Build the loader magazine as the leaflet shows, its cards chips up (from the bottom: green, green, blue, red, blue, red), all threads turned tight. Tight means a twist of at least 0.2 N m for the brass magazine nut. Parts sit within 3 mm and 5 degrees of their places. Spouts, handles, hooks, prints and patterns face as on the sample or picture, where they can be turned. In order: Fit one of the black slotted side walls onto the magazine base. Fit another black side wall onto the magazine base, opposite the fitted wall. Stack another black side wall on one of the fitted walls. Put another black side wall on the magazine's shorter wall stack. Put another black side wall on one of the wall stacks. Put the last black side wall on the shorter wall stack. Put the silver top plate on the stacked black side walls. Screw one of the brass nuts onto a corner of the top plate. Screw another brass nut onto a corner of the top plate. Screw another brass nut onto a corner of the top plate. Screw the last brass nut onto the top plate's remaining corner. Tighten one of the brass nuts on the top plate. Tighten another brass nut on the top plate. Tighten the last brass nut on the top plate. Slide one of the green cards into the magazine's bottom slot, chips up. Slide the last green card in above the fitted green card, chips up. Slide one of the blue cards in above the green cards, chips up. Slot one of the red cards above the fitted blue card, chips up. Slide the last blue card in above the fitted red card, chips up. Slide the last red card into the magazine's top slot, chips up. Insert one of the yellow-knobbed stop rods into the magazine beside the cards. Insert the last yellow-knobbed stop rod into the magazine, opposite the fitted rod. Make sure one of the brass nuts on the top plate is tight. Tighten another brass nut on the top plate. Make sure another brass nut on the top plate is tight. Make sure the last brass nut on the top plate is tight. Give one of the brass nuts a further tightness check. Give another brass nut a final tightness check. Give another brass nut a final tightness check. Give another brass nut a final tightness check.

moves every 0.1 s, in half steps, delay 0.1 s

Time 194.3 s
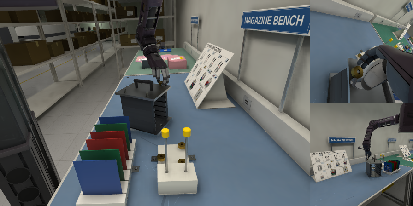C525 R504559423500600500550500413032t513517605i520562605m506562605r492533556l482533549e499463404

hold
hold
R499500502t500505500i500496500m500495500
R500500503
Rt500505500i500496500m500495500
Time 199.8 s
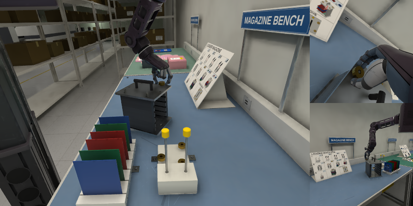C525 R505559423500600500599500485032t513517605i520562605m506562605r491534554l482533548e506466389

R497498500500374500500l500500501e528516380
R497498500500374500500l501500501e522514369
R497500500500372500500l501500501e512510371
R499498502501372498500
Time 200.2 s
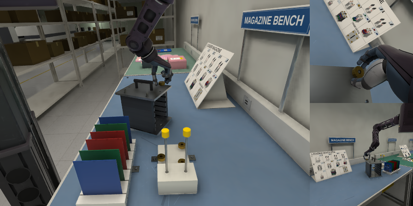C525 R504559423500600499578501562032t513517605i520562605m506562605r491534555l482533549e511469366

R500498503503372500500l500500501
R500498503503372500500
R499498502500372500500
R500498500500370500500
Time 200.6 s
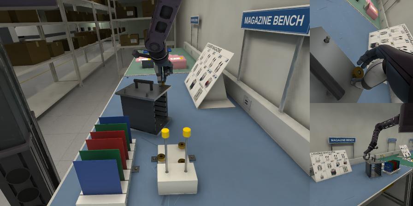C525 R504559423501600500506500600032t513517605i520562605m506562605r491534555l482533550e512463360

R500498500499372502500
R499498502499372502500e496526536
R496498502499370502500e489546538
R497500497497372500500
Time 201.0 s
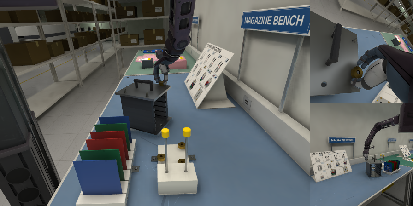C525 R504559424501600501430500572032t513517605i520562605m506562605r491534555l482533550e511466367

R498500496497372500500
R497500500498372499500e475536589
R495498503498374499500
R493498502497372500500
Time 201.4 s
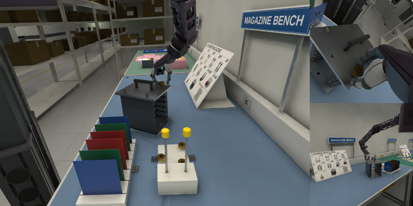C525 R505559423501600501400501496032t513517605i520562605m506562605r491534555l482533550e507473382

R494498500497374500500
R494500500497372500500
R496498502498370499500e472478573
R496498502498370499500
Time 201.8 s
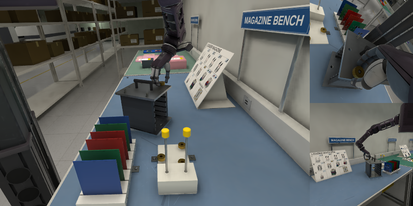C525 R505559423500600500435500424032t513517605i520562605m506562605r491534555l482533550e501472396

R496498502498370499500
R494500500498374499500
R496500499500374500500
R498498499500392500500e502472507
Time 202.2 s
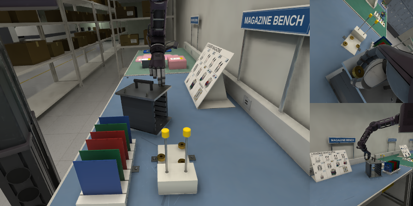C525 R505559423501600500514500401032t513517605i520562605m506562605r491534555l482533550e499466404

R497498500500416500500
R497498500498450499500
hold
hold
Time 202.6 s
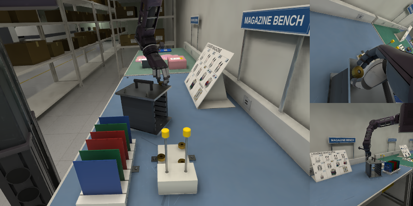C525 R505559423501600500552499414032t513517605i520562605m506562605r491534555l482533550e499463404

hold
Rt500506500i500494500m500495500
R497500500502500501500
Rt500506500i500494500m500495500
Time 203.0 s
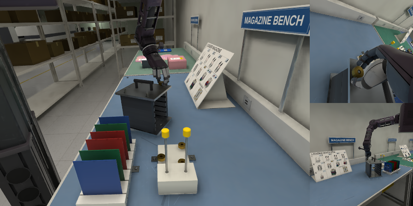C525 R504559423500600500552500414024t513521605i520558606m506558605r491534555l482533550e499463404

R497498500500504500500t500501500i500494500m500495500
R497498500500524500500t500502500i500498500m500499500
R499500502500550500500t500507498i499497499m500498499
R499500502500584500500t501512497i499496498m499496498r500500498l500500498
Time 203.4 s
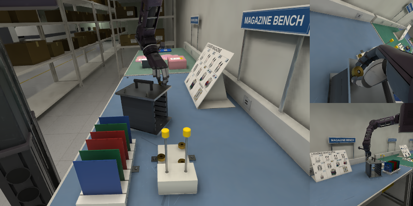C525 R505559423500600500539500408022t513521605i520556606m506557606r491534555l482533550e499464403

R497500500500608500500t501512497i499495498m499495498l501500498
R497500500500622500500r500500497e501532483
R497498500500626500500t502511497i499494499m500494498l501501498
R497498500500626500500t502512497r500500498e510520472
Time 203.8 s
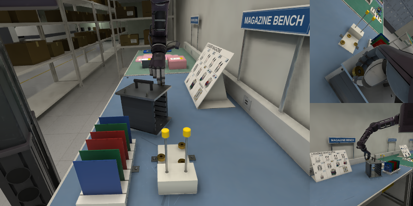C525 R505559423500600500466500406020t512523605i520556605m505556605r491534553l482533547e499470400

R496498499500626500500i499493498r500500498l500500498
R497500500500626500500r500500498l500500498
R497500500502626501500
R497498500502626501500t503512497r500500498l500500498
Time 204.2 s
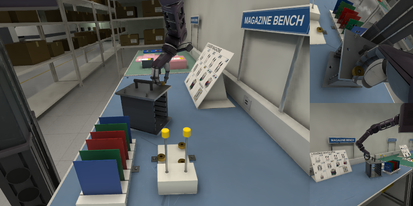C525 R505559423500600500407500462019t512523605i521555605m505556605r492534550l482534545e504473390

R496498502500626500500
R496498502500626500500e528492390
R496498502500626500500r500501498l500501499
R497498500501626498500
